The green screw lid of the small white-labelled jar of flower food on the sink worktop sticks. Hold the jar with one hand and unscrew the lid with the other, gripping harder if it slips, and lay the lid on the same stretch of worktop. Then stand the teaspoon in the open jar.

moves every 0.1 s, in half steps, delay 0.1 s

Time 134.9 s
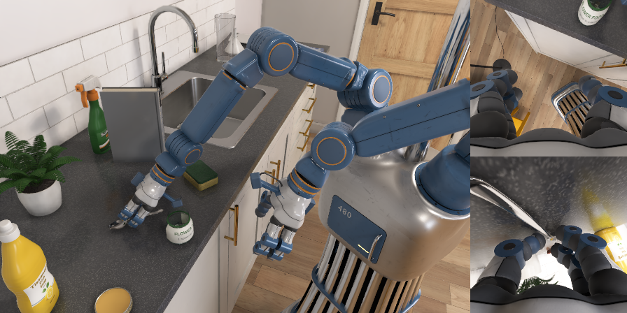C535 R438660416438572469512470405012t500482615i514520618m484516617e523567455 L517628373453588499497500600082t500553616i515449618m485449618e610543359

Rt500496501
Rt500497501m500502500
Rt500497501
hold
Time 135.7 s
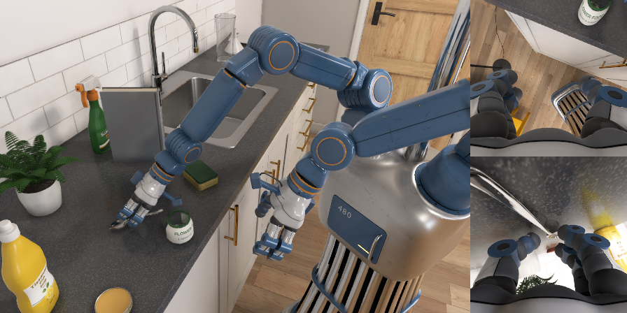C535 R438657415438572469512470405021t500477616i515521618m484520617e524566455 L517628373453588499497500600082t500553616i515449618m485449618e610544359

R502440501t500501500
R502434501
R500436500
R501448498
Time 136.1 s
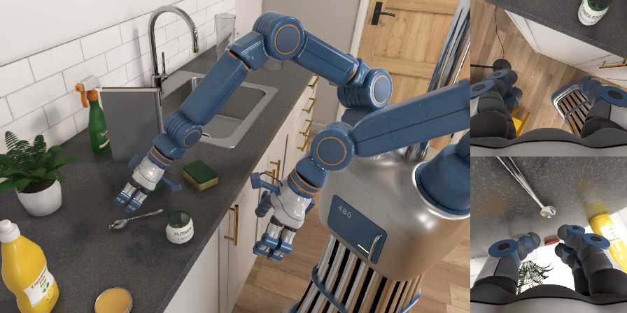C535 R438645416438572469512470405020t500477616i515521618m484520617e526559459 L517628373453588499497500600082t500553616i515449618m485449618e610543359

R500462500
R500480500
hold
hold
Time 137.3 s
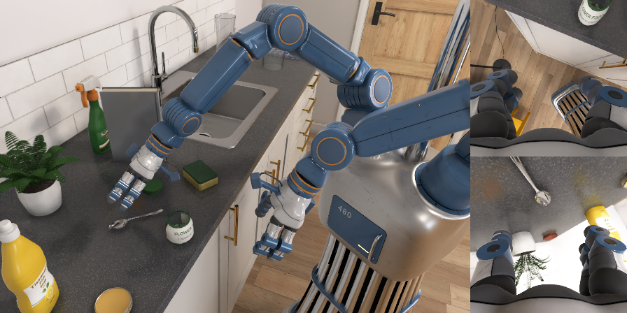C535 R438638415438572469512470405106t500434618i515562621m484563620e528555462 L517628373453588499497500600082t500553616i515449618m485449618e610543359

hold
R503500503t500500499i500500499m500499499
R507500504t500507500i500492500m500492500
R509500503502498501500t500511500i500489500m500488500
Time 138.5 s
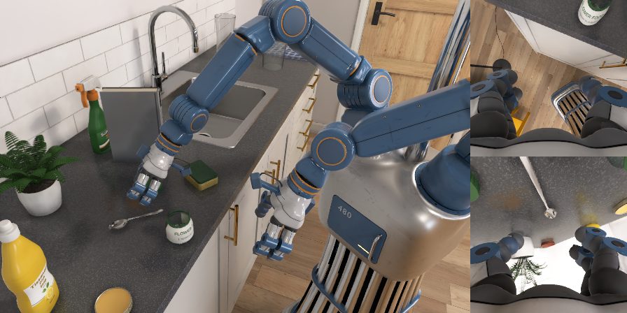C535 R446641419445579472523482404061t500457613i515542614m484540613e530552464 L517628373453588499497500600082t500553616i515449618m485449618e610543359

R527508513516486495500t500511496i500488496m500488497
R529510514517484493500t500506499i500494499m500496499
R527510513515484492500t500503499i500497499m500498499
R525510513513486494500t500502500i500498500m500498500
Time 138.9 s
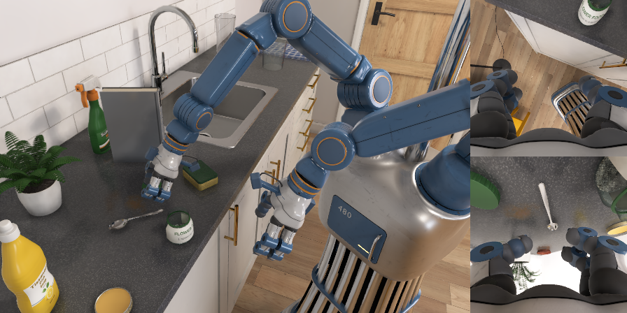C535 R452643422451584477533493406039t500468608i515530610m484529609e530550467 L517628373453588499497500600082t500553616i515449618m485449618e610543359

R521508511513486494500i500499500m500499500
R520508509513488494500t500502499i500498499m500498499
R516506508510488495500t500502500i500498500m500498500
R513506506510490495500i500499500m500499500
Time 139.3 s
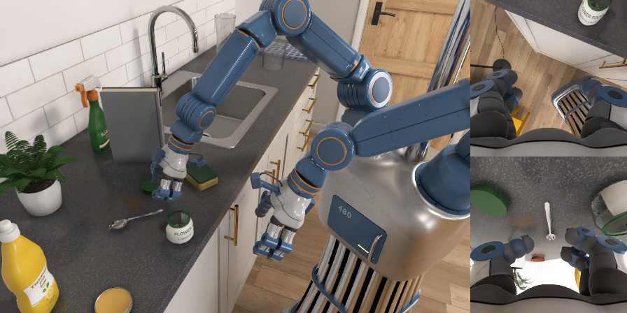C535 R456645424457588481542500409036t500470608i515529609m484528609e530549469 L517628373453588499497500600082t500553616i515449618m485449618e610543359

R511508506508490494500t500502499i500498500m500498500
R509506503506492496500t500501500i501500500m501500500
R506504502505494497500t500502500i500499500m500499500
R504504501505494497500i500498500
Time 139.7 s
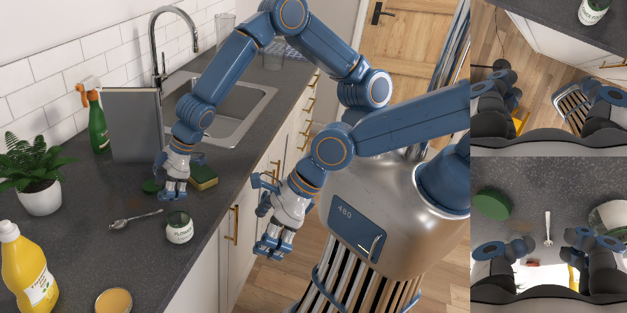C535 R458646425462591483548504413033t500472607i515528609m485527609e530550470 L517628373453588499497500600082t500553616i515449618m485449618e610543359

R502504501505496497500t500501500i500499500
Rt500502499i500498499m500498499
R500498500t500501500i499500500m501500500
Rt500500501i500499500m500500501
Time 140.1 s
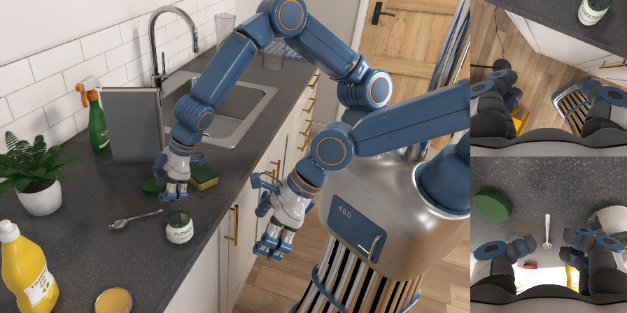C535 R459647425463592485551506414030t500473607i515526609m485526609e529551470 L517628373453588499497500600082t500553616i515449618m485449618e610543359

Rm500500501
R500500500t500502500i500498500m500498500
R491506497502498494500t500505500i500496501m500495500
R483514494506498489500t500505500i500496501m500495500
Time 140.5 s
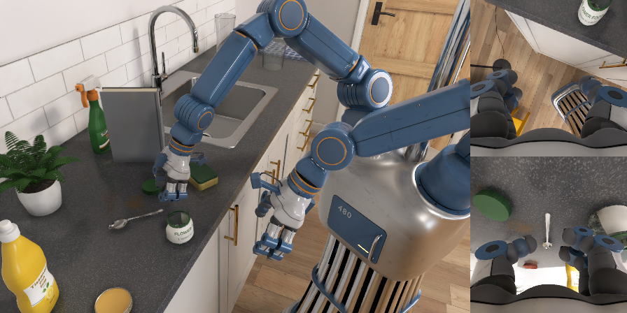C535 R458647425464592485551506414028t500474608i515525609m485525609e529551470 L517628373453588499497500600082t500553616i515449618m485449618e610543359

R481520494508500482500t500505500i500495500m500495500
R482524492511498474500t500501500i500499500m500499500
R484526492512498470500t500503499i500498499m500498499
R487526494512498470500t500501500m500499500
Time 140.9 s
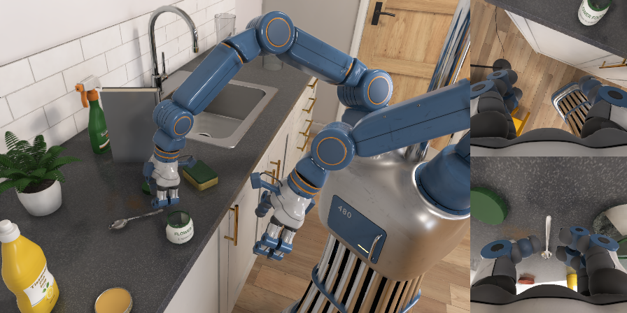C535 R454652423480598491553503415020t500478608i515522610m485521609e522561469 L517628373453588499497500600082t500553616i515449618m485449618e610543359

R491526495511498472500t500502499i500498499m500498499
R494526498510498478500t500503498i500497499m500498499
R496526499506500487500t500501500i500500501m499500500
R498526499t500499501i500499501m500500501
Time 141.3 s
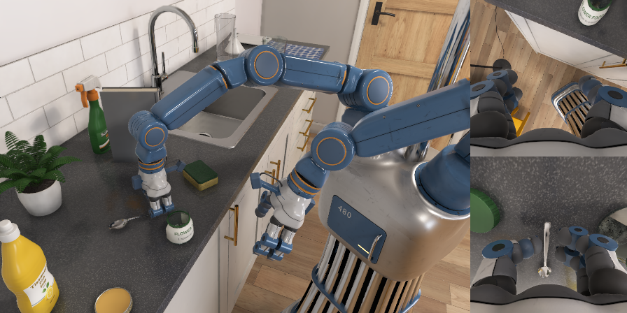C535 R452658422499600499554500416016t500481607i515520609m485519609e517579461 L517628373453588499497500600082t500553616i515449618m485449618e610543359

R499522502501500498500m500500501
R499518502i500499500
hold
hold
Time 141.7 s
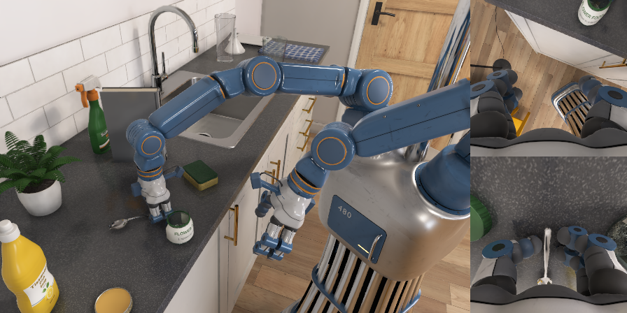C535 R452662422500600499554499416017t500480607i515520610m485520610e516585460 L517627373453588499497500600082t500553616i515449618m485449618e610543359

Rt500502501i500497500m500497500
Rt500504501i500495500m500495500
Rt500505501i500495500m500495500
Rt500505500i500494500m500494500
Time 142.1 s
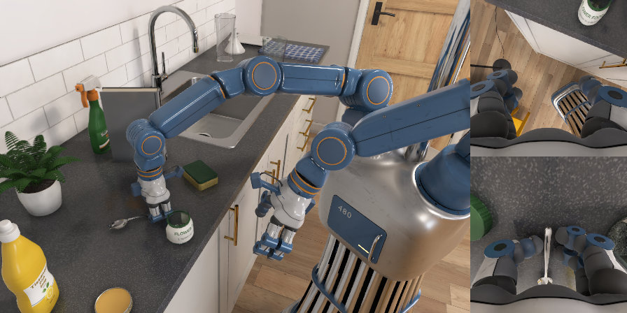C535 R451662423500600500554500416012t500482608i515517610m485517610e516585460 L517628373453588499497500600082t500553616i515449618m485449618e610543359

Rt500505500i500493502m500493502
Rt500505500i500493502m500493502
Rt500505500i500493500m500493500
Rt500501500i500499500m500499500
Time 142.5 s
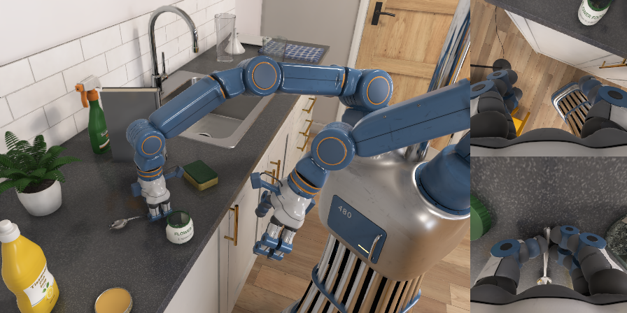C535 R452662422500600499554499416000t500488608i515510612m485510612e516585459 L517628373453588499497500600082t500553616i515449618m485449618e610543359

Rt500502498i500498499m500498499
Rm500498499
Ri500498499
hold
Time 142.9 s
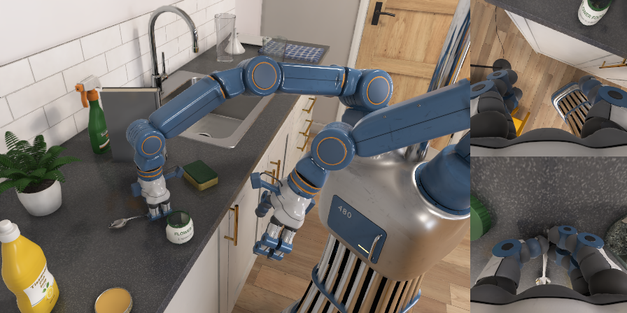C535 R452662422500600499554499416000t500489608i515509611m485508611e516585459 L517628373453588499497500600082t500553616i515449618m485449618e610543359

hold
R501494503
R501484503
R500476500
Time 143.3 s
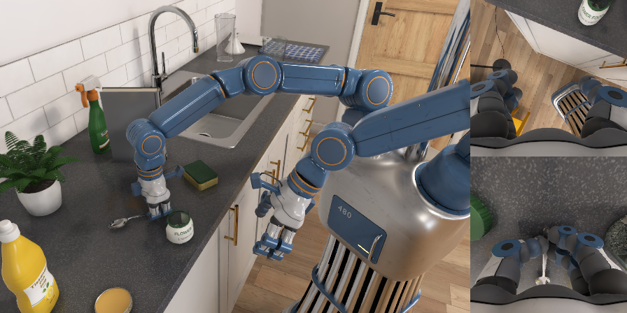C535 R452662422500600499554499416000t500488608i515508611m485508611e516584460 L517628373453588499497500600082t500553616i515449618m485449618e610544359

R500474500
R500476500t500503498i500498499
R502478501
R502486501m500498499
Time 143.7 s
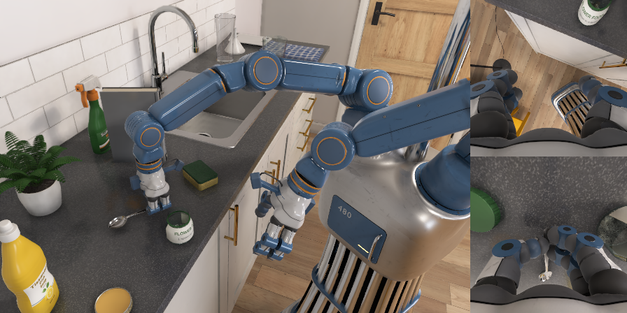C535 R452656422500600499554499416000t500489608i515508611m485508611e516582460 L517628373453588499497500600082t500553616i515449618m485449618e610543359

hold
hold
hold
R500474500
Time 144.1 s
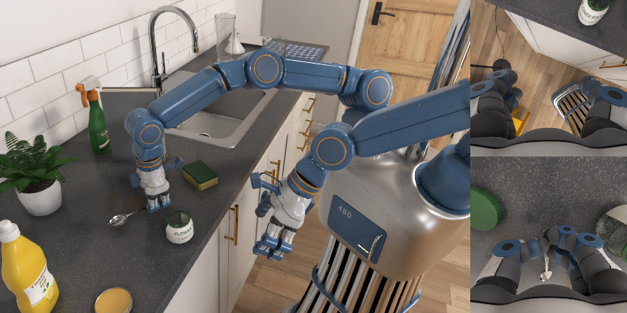C535 R452655422500600499554499416000t500489608i515508611m485508612e516581460 L517628373453588499497500600082t500553616i515449618m485449618e610543359

R503448499500502500500
R506432496494510498500
R506426494489518496500
R507426492484526492500
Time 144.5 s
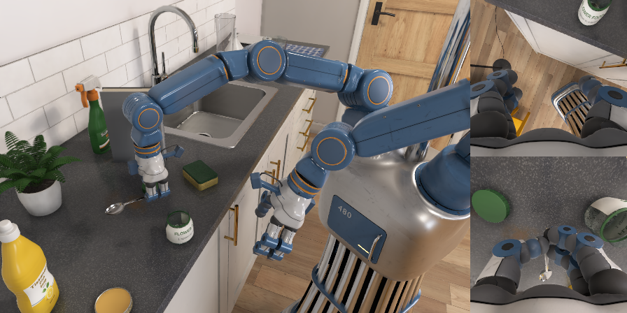C535 R452644422501600496549496413000t500489608i515508611m485508612e518576461 L517628373453588499497500600082t500553616i515449618m485449618e610543359

R510430489482530492500
R510438489482532490500
R513446487483532488500
R511454487481532487500
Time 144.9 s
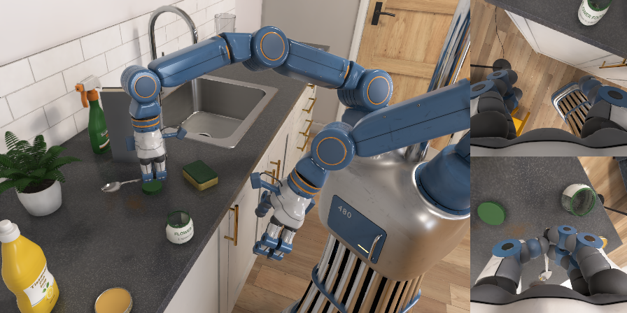C535 R454629419506598483528482406000t500489608i515508611m485508612e519569465 L517628373453588499497500600082t500553616i515449618m485449618e610543359

R511460487482530485500
R513464487482530483500
R513468486482530483500
R513470486484530484500
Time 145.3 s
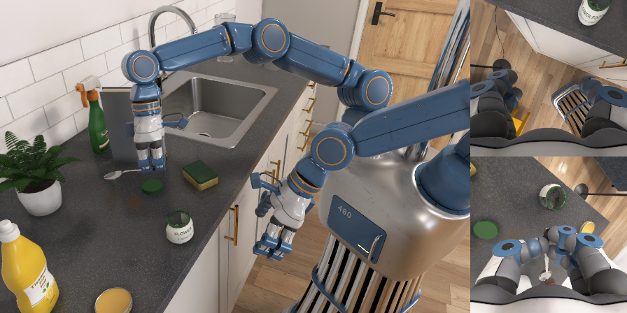C535 R457621416511594467502467406000t500489608i515508611m485508612e520566468 L517628373453588499497500600082t500553616i515449618m485449618e610543359

R513472487485530482500
R513476486484528480500
R511478485484528480500
R511480487486526478500
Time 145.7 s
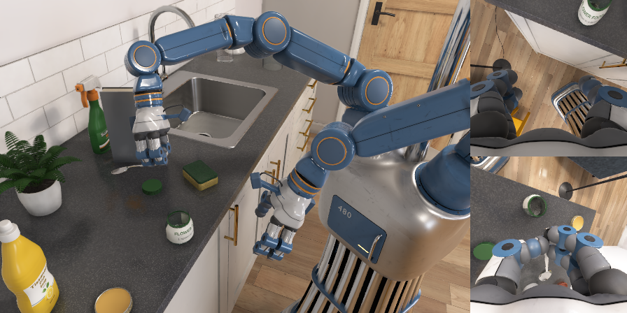C535 R460615413515587453475458413000t500489608i515508611m485508612e521563472 L517628373453588499497500600082t500553616i515449618m485449618e610543359

R513482486487526477500
R514482484485526476500
R513484486485526476500
R513486487486524474500
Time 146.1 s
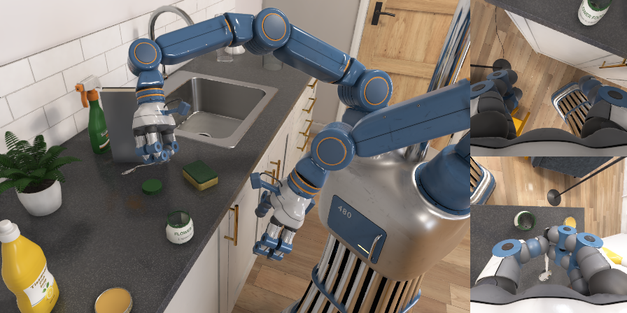C535 R462611409519578441450456425000t500489608i515508611m485508612e521562476 L517628373453588499497500600082t500553616i515449618m485449618e610543359

R513488486486522474500
R513490486488522473500
R513492486489522471500
R513492486487522470500
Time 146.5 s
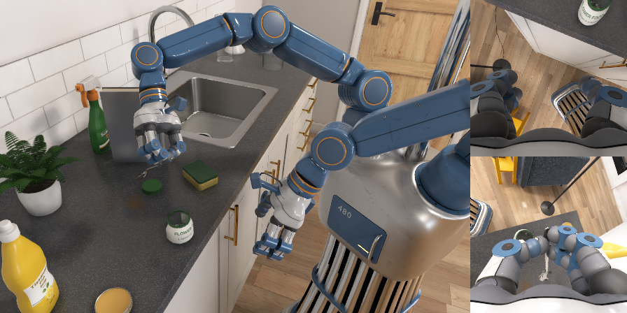C535 R465609406523568430429462440000t500489608i515508611m485508612e521561479 L517628373453588499497500600082t500553616i515449618m485449618e610543359

R513494486487520470500
R514498484487518470500
R513500486489518469500
R513502486489516469500
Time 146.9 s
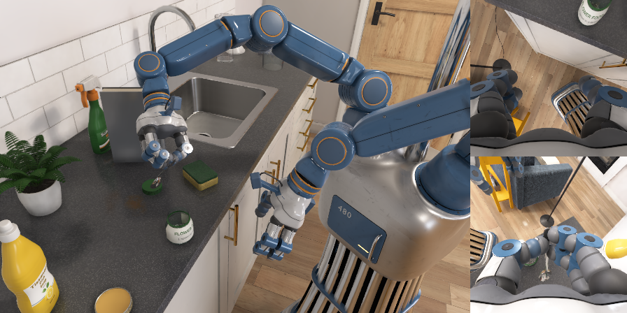C535 R468608402525555420414475456000t500489608i515508611m485508612e520562482 L517628373453588499497500600082t500553616i515449618m485449618e610543359

R513504486487516468500
R511508487489514469500
R511512487491510472500
R510520489494506481500
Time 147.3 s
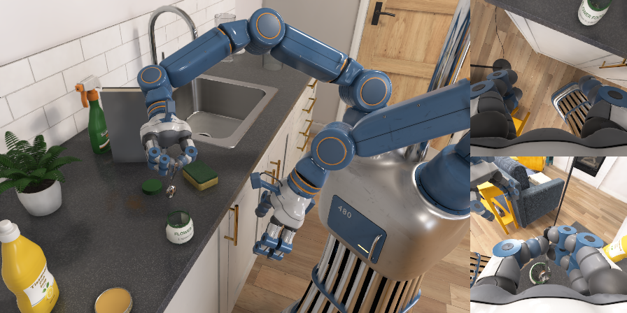C535 R470609399528541413406494467000t500489607i515508611m485508612e519564484 L517628373453588499497500600082t500553616i515449618m485449618e610543359

R507524492496504492500
R505516497499502497500
hold
hold
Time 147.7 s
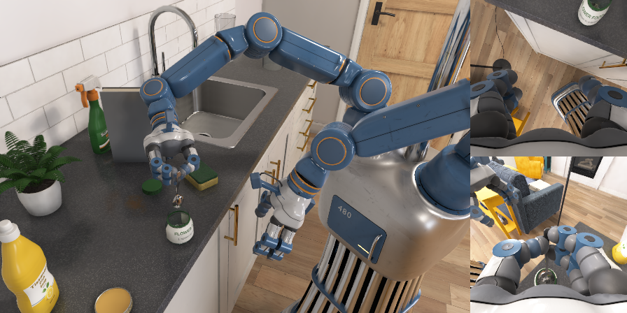C535 R472614398528537412405500470000t500489607i515508611m485508612e518567485 L517628373453588499497500600082t500553616i515449618m485449618e610543359

hold
R500512500
R500528500
R501536503
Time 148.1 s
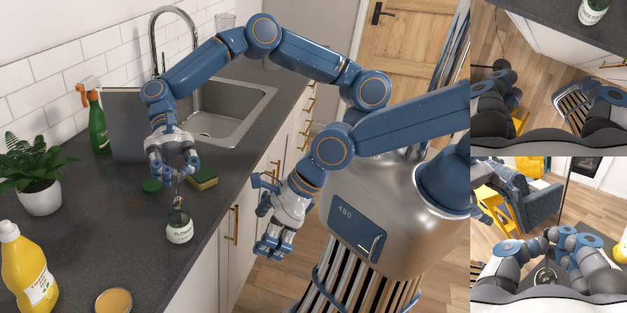C535 R472616398528538412405500470000t500489607i515508611m485508612e518568485 L517628373453588499497500600082t500553616i515449618m485449618e610543359

R501538503
R499540502
R499540504
R499538504
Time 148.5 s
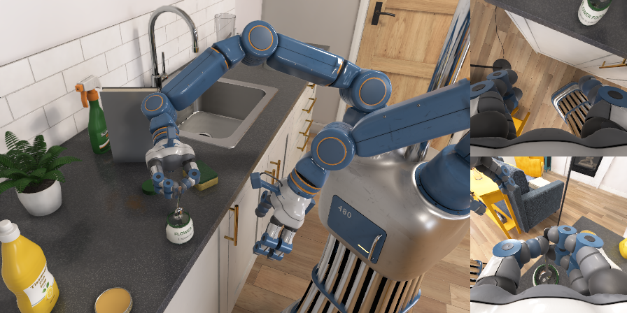C535 R471624398528538412405500470000t500489607i515508611m485508612e516572485 L517628373453588499497500600082t500553616i515449618m485449618e610543359

R499536504
R501528504
R500520506
R499516504
